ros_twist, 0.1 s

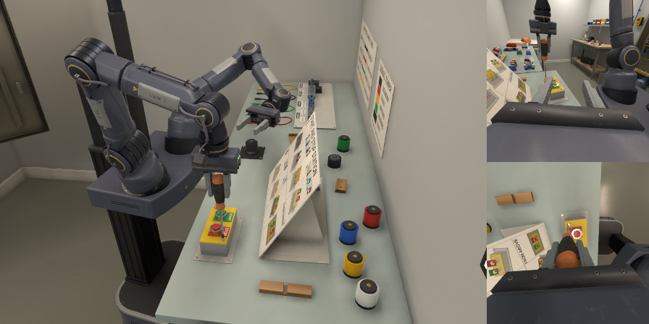R 424 -327 218, 0 0 -100, -99 -13 0, 32. L 386 12 230, -25 -97 -8, -97 25 0, 56. Base. Camera 757 -1015 769, -31 80 -52, 94 33 -4

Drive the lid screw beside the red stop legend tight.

right_twist: {linear: {x: -0.008, y: 0.000, z: -0.015}, angular: {x: 0.00, y: 0.00, z: 0.00}}
right_gripper: {position: 0.000}
left_twist: {linear: {x: 0.000, y: 0.000, z: 0.000}, angular: {x: 0.00, y: 0.00, z: 0.00}}
left_gripper: {position: 0.056}
cmd_vel: {linear: {x: 0.000, y: 0.000}, angular: {z: 0.00}}
